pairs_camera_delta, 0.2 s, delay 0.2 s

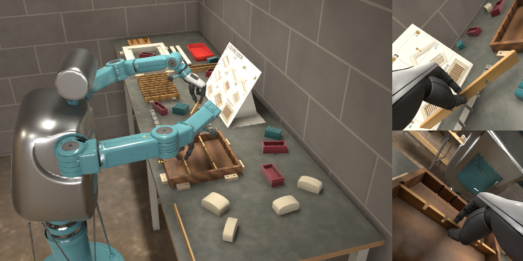R -55 107 1649, -4 87 50, -98 5 -17, 5, tips 14 33 124, 16 61 125, 7 45 65. L 11 -139 1930, 6 87 50, -98 -5 21, 0, tips 15 -39 125, 16 -55 126, 7 -45 63. Base. Camera 978, -2 -86 -52

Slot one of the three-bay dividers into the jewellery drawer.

R: position x=+4 y=-24 z=-26 rotation rx=+0.1 ry=+2.5 rz=+1.6 grip=+2 thumb thumb_x=+1 thumb_y=-2 thumb_z=+1 index index_x=+0 index_y=+2 index_z=+0 middle middle_x=+0 middle_y=-2 middle_z=+7 | L: position x=+0 y=+43 z=-71 rotation rx=-0.2 ry=+10.5 rz=+7.5 thumb thumb_x=+2 thumb_y=-11 thumb_z=-3 index index_x=+1 index_y=+10 index_z=-4 middle middle_x=+0 middle_y=+0 middle_z=+0 | base forward=+0 left=+0 turn_left=+0.0
